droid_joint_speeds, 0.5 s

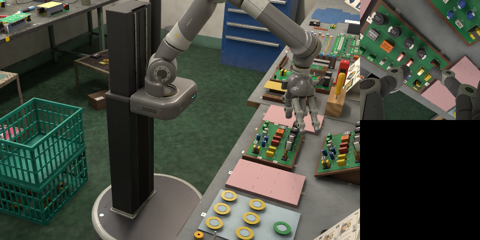R joints -25 26 -34 95 -5 74 17, 617 -12 163, 2 -1 -100, 63 -77 2, 36, tips 0 -31 175, 30 120 161, 0 29 178, -30 123 158. Torso joints 655. Base. Camera 777 -1396 881, -36 79 -49, 90 43 3

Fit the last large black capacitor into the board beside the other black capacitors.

[-0.33, -0.18, -0.29, 0.03, -0.12, 0.27, 1.04, 0.76, 0.000, 0.000, 0.000, 0.000, -0.005, 0.005, 0.000, 0.000, 0.000, 0.000, 0.002, -0.002, 0.000, 0.000, 0.000, 0.000]
